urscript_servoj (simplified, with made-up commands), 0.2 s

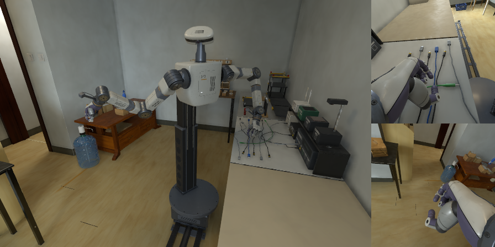R joints -44 15 104 109 8 -106 87, -191 -692 288, 5 -33 -94, -99 -13 0, 11, tips 17 28 106, 17 66 108, 7 43 74, -10 40 66, -21 39 59. L joints -36 86 -24 109 -18 19 95, 259 330 62, -24 -40 -89, -86 51 0, 9, tips 18 -30 106, 18 -64 108, 6 -44 75, -10 -40 67, -22 -39 60. Torso joints 828. Base. Camera 1029 -828 719, -75 54 -39, 59 81 -1
right: servoj([-0.7696, 0.2670, 1.8088, 1.9033, 0.1443, -1.8471, 1.5152])
right: rq_move(225)
right: set_thumb([0.017, 0.028, 0.106])
right: set_index([0.017, 0.066, 0.108])
right: set_middle([0.007, 0.043, 0.074])
right: set_ring([-0.010, 0.040, 0.066])
right: set_little([-0.021, 0.039, 0.059])
left: servoj([-0.6358, 1.5024, -0.4210, 1.8977, -0.3178, 0.3288, 1.6572])
left: rq_move(230)
left: set_thumb([0.018, -0.030, 0.106])
left: set_index([0.018, -0.064, 0.108])
left: set_middle([0.006, -0.044, 0.075])
left: set_ring([-0.010, -0.040, 0.067])
left: set_little([-0.022, -0.039, 0.060])
set_torso([0.828])
set_base([0.000, 0.000, 0.0000])

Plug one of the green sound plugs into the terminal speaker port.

right: rq_move(224)
right: set_index([0.018, 0.066, 0.108])
right: set_ring([-0.010, 0.041, 0.066])
left: servoj([-0.4589, 1.4393, -0.5558, 1.8631, -0.6443, 0.4564, 1.8314])
left: rq_move(231)
left: set_thumb([0.018, -0.030, 0.107])
left: set_ring([-0.010, -0.040, 0.066])
left: set_little([-0.021, -0.039, 0.060])
